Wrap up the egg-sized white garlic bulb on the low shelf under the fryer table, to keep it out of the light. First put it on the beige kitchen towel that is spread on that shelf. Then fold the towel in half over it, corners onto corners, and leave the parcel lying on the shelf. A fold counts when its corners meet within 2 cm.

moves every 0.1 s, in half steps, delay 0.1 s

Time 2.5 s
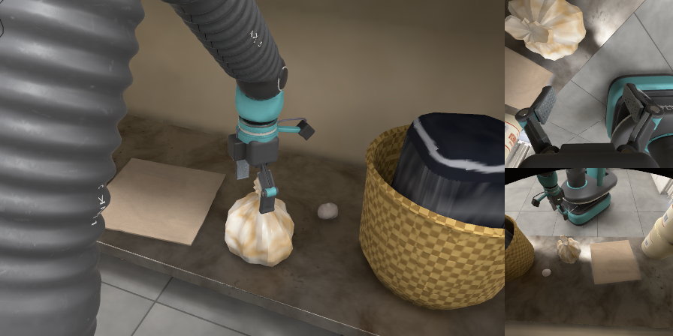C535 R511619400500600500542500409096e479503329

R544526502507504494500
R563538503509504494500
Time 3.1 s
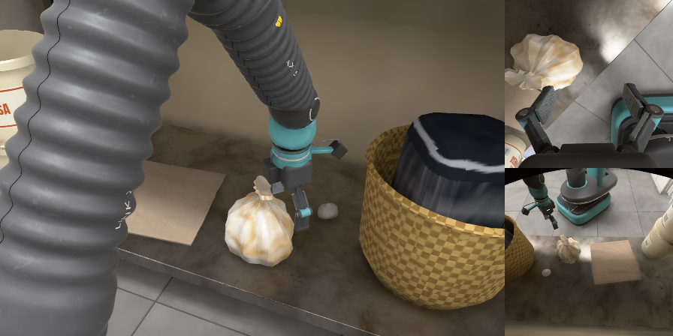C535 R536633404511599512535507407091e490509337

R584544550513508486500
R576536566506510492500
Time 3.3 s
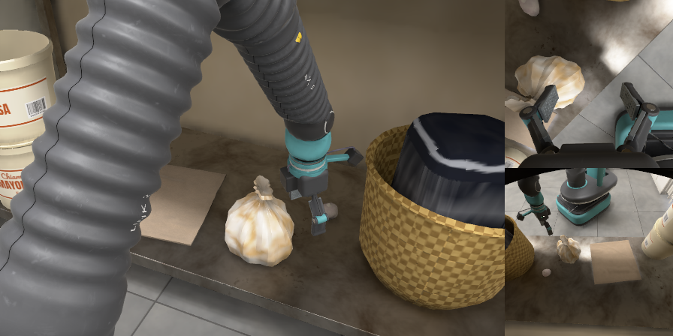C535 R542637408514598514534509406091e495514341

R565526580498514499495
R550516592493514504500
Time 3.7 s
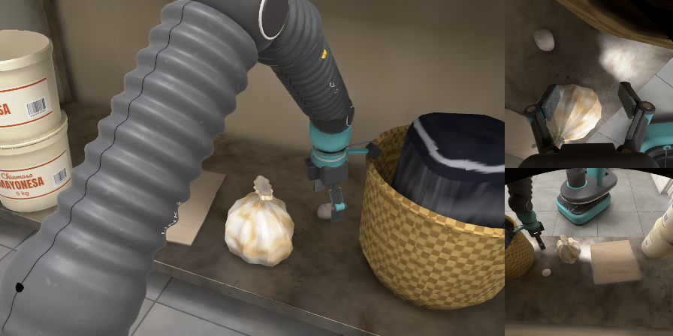C535 R554641430513599508523505403086e503528355

R522508604493512504496
R522518602493512504500
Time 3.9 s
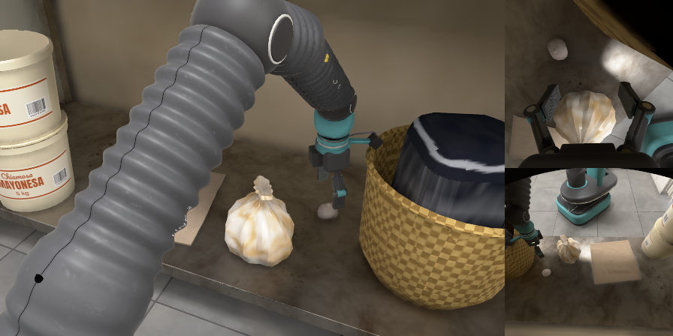C535 R556642438512599505520503402082e505538363

R520532596495510504500
R518550574496506501500
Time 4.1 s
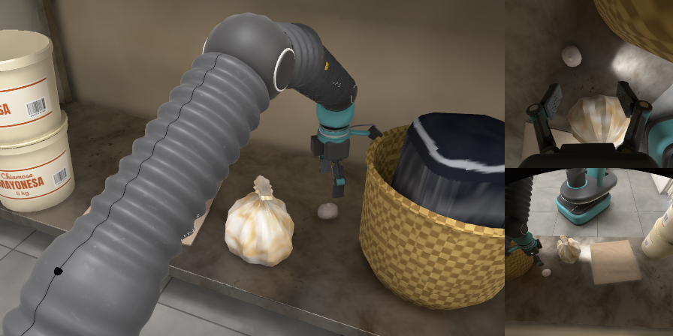C535 R558645449510599502516500401082e507551370

R515560548
R511556524502500499500
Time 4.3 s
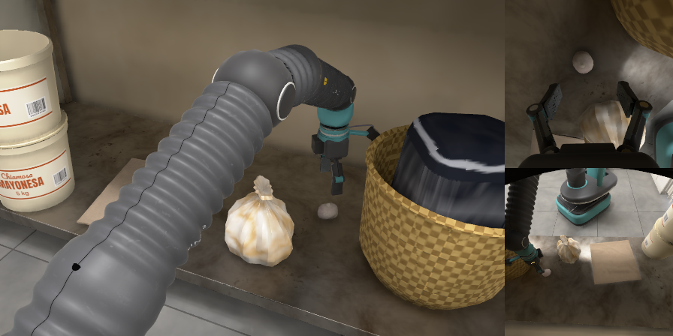C535 R560653455510599500515499401082e509561375

R506540509
R502520501
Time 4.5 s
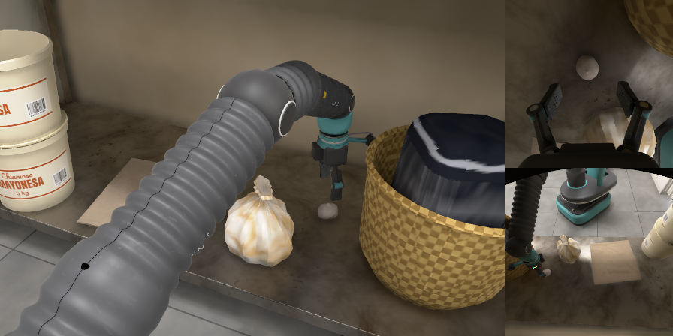C535 R561656455510599501515500401082e510565376

hold
R500500500
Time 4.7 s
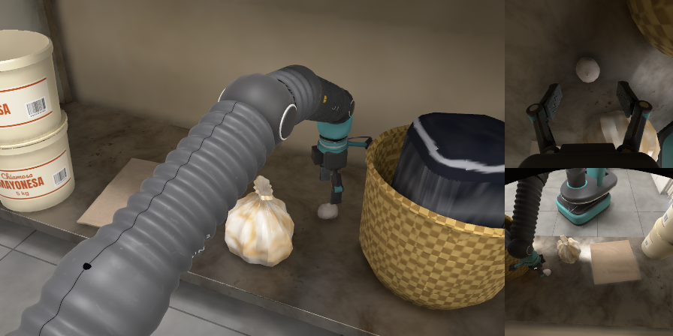C535 R560657455510599501515500401082e510565376

hold
R500502500
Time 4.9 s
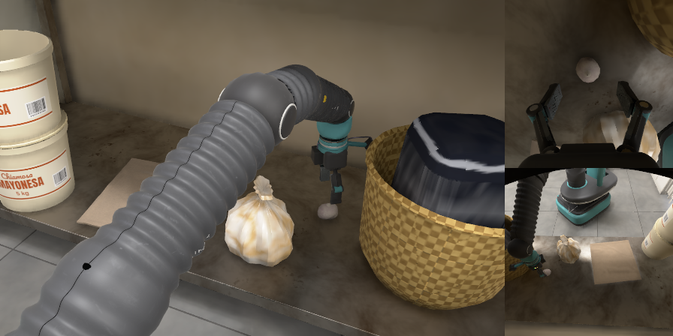C535 R561657455510599501515500401082e510565376

R502516499
R504532501500500500497
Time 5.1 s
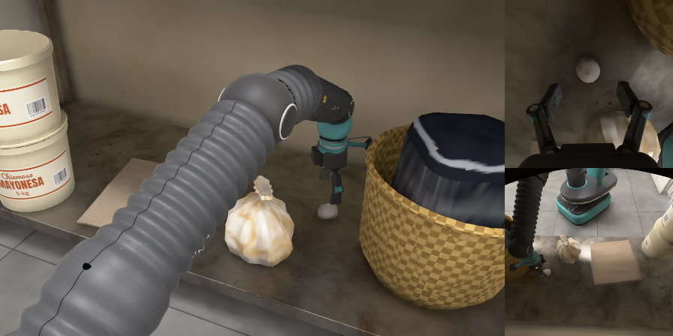C535 R561658455510599502515500401082e510566376

R506546500
R506552500
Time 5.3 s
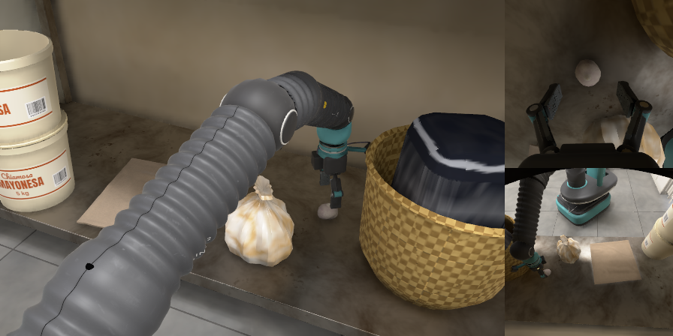C535 R561663455510599501515500401079e510569377

R506554500
R506550500
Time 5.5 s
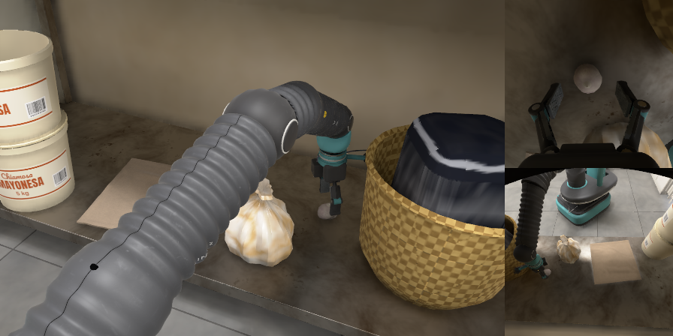C535 R562670455510599501515500401079e511574377

R504540501
R504530499
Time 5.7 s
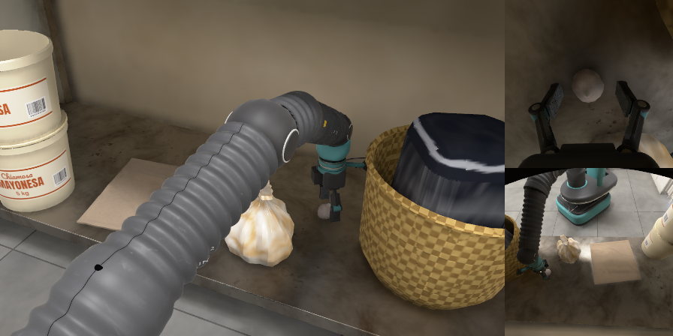C535 R562674455510599501515500401079e512577378

R502516499
hold
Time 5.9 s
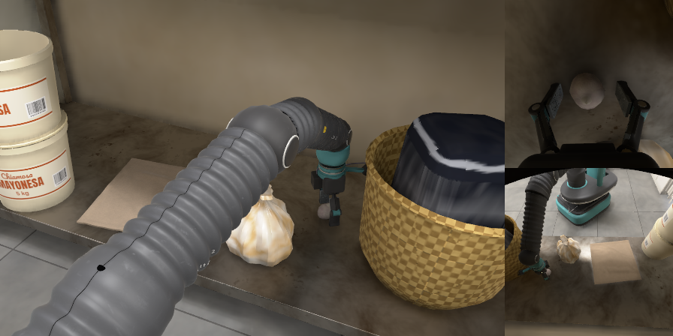C535 R563676455510599501515500401079e512579378

hold
R500498500500500500461
hold
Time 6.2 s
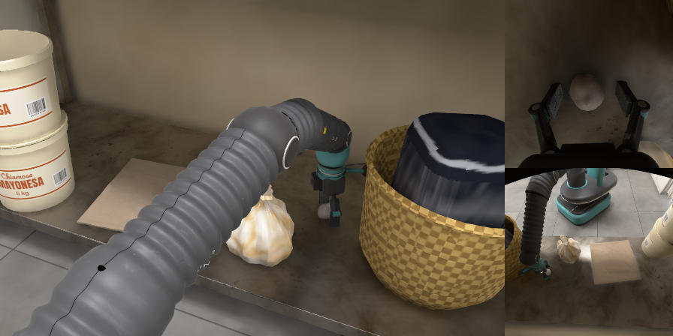C535 R563676455510599501515500401079e512579378

hold
hold
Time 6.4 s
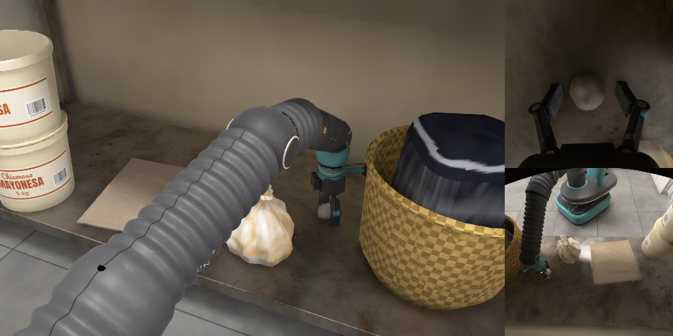C535 R563676455510599501515500401076e512579378

hold
hold
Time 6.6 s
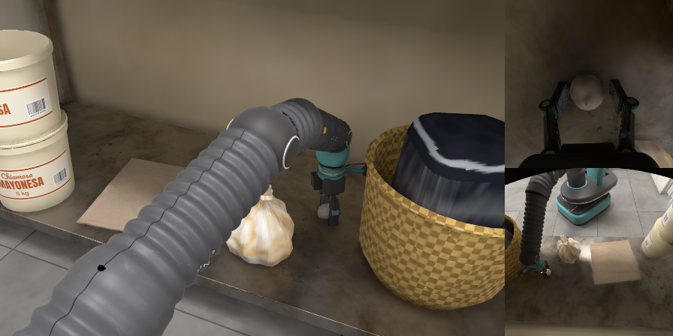C535 R563676455510599501515500401047e512579378

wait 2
R500496500500500500491
R496478501
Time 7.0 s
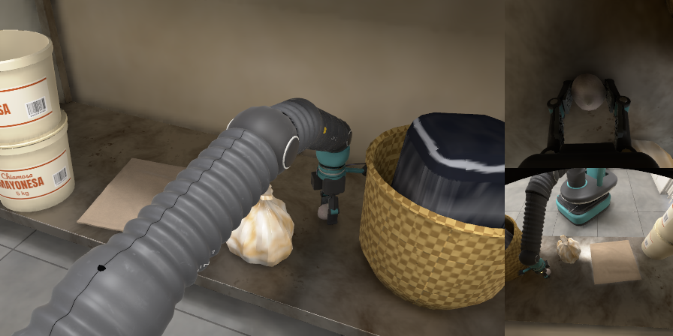C535 R563675455510599501515500401047e512578378

R490456503
R469440508
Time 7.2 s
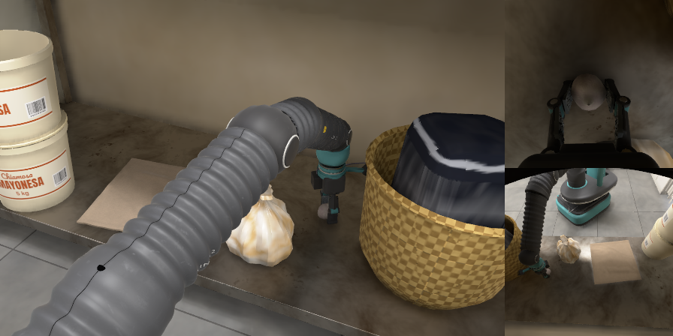C535 R562673455511599502515500401047e511575378

R446440515500498500500
R426452524500486500500
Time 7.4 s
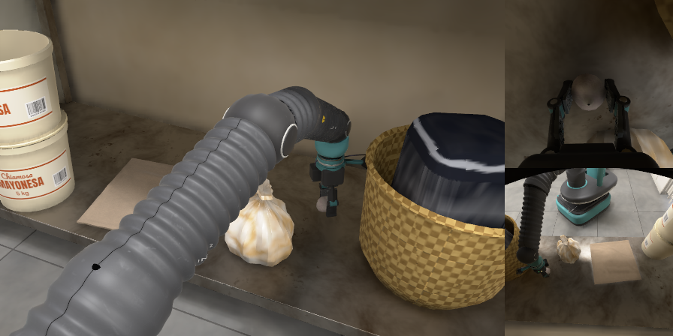C535 R556665457511599502515500401047e508569378

R416472527500474500500
R407486532500470500500
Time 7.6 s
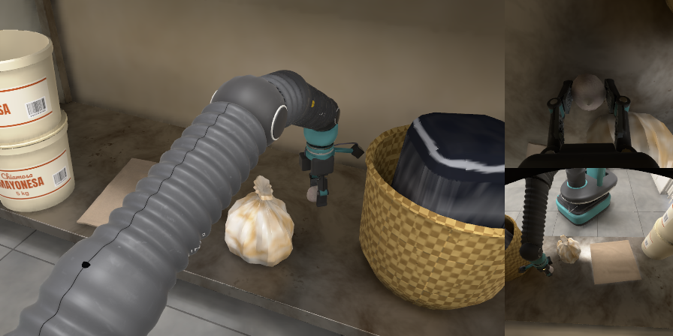C535 R547661460511599503524500403047e503564379

R403492533501472502500
R399498532499474502500
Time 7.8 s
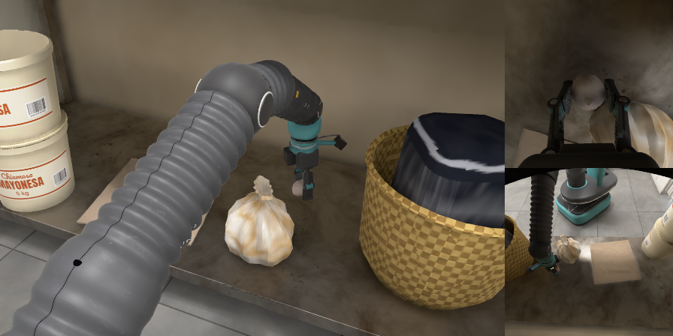C535 R540661463511599504532500405047e498562380

R398498528500478500500
R397498524500478500500
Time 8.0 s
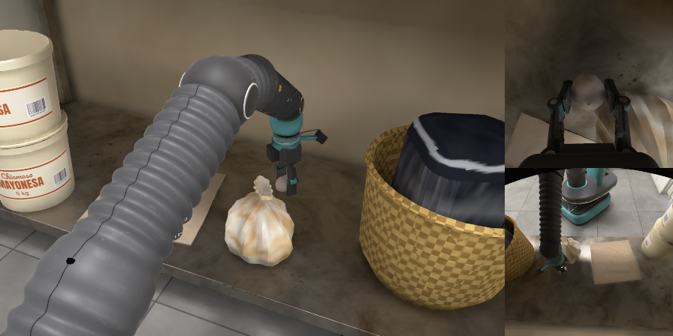C535 R529660466510599504541500409047e492560382

R398498520500478500500
R397498518501474502500
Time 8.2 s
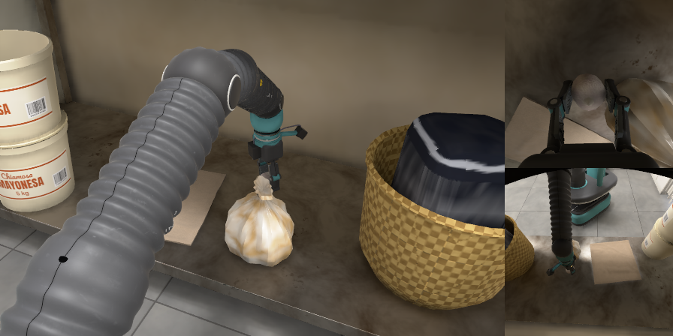C535 R515660469510599505550500413047e486558383

R395496516501470502500
R395498512500470500500
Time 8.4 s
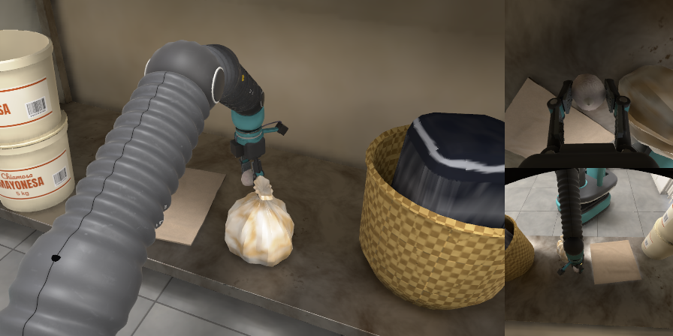C535 R506660470509599506557500418047e481557383

R395498512500472500500
R395498510500472500500
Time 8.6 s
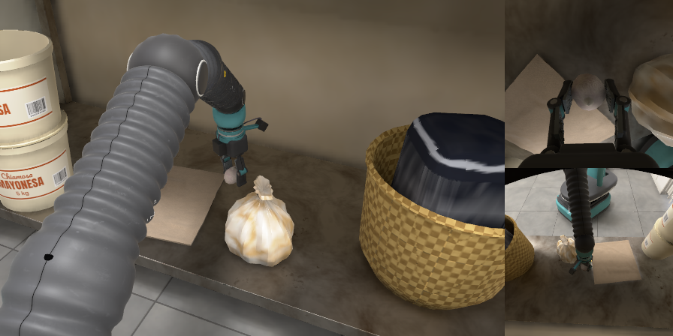C535 R492660472508599507568500426047e475555384

R395498510501474502500
R394498508501474502500
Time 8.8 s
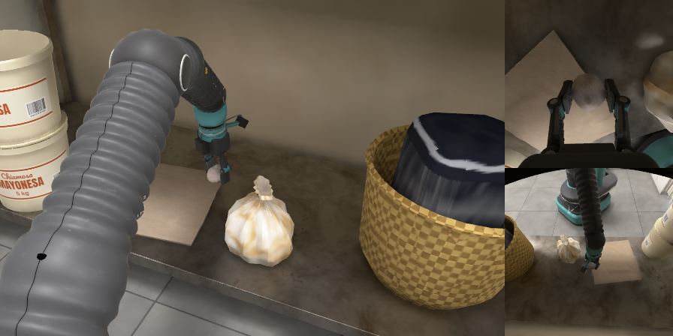C535 R481660473507599508575500433047e469554384

R394498508500474500500
R395498510500474500500
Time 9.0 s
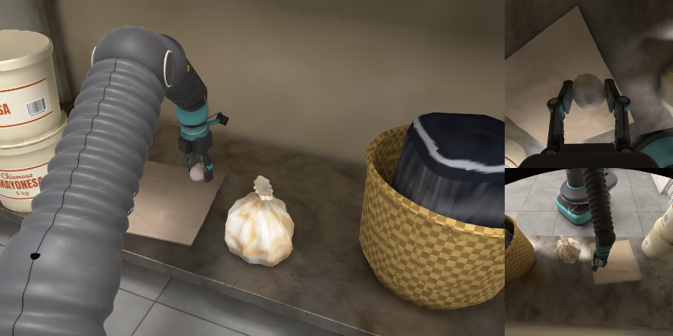C535 R472660473507599509579500439047e463554384

R397498509500474500500
R405502507501470502500
